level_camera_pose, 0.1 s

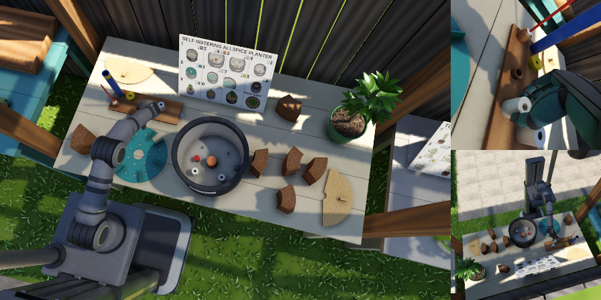R -348 1348 583, 17 98 7, -71 7 70, 24, tips 12 21 104, 18 57 106, 3 57 105. Base. Camera 1395, 0 96 28, 100 0 0
R413837396517598507429507570024t500500500i500500500m500500500 B500500500

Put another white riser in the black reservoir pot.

R413837396517598507429507570009t501510498i500493498m500497499
